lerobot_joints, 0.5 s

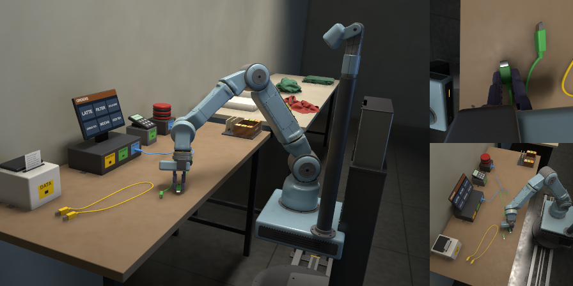R joints -21 30 24 104 -1 50 -94, 422 364 24, -14 32 -94, 92 40 0, 16. Torso joints 342. Base. Camera -114 1459 583, 34 -89 -31, -93 -38 6
{"j1.pos": -20.8, "j2.pos": 30.1, "j3.pos": 23.6, "j4.pos": 103.7, "j5.pos": -1.5, "j6.pos": 50.0, "j7.pos": -94.0, "grip.pos": 22, "t1.pos": 342.4, "forward.pos": 0.0, "left.pos": 0.0, "turn_left.pos": 0.0}

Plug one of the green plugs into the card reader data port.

{"j1.pos": -11.8, "j2.pos": 23.1, "j3.pos": 19.7, "j4.pos": 106.1, "j5.pos": 6.0, "j6.pos": 49.5, "j7.pos": -87.3, "grip.pos": 12, "t1.pos": 342.5, "forward.pos": 0.0, "left.pos": 0.1, "turn_left.pos": 0.0}
